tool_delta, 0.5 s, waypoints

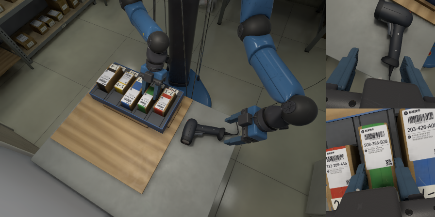R -81 683 431, -21 90 -38, -88 0 48, 44. L 204 618 232, -49 87 10, 19 0 98, 70. Base. Camera 1604, -3 89 46, 100 4 0

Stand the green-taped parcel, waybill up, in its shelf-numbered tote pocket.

R499500501500500500515 L500500500501500501500
